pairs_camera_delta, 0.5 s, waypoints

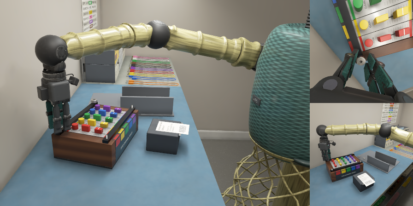R -300 66 821, -5 92 38, 67 31 -68, 28. Base. Camera 511, 4 -92 -38

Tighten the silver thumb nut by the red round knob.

position x=+0 y=+0 z=+0 rotation rx=-1.3 ry=+27.6 rz=+11.3 grip=-28 | base forward=+0 left=+0 turn_left=+0.0
